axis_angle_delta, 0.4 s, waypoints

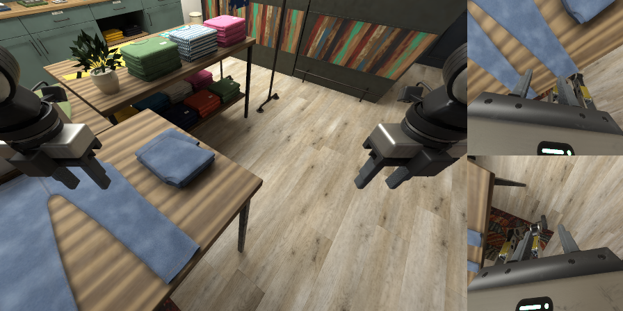R 318 -269 1041, 0 0 -100, 0 -100 0, 50. L 318 272 1042, 0 0 -100, 0 -100 0, 50. Base. Head 0 49. Camera 118 0 1341, 66 0 -75, 0 -100 0

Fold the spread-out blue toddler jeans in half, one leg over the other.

right position: 0.0 0.0 0.0; rotation: 0.12 -0.99 0.00 0.1
left position: 0.0 0.0 0.0
base: 1.2 0.2 14.8
head: 0.1 0.0
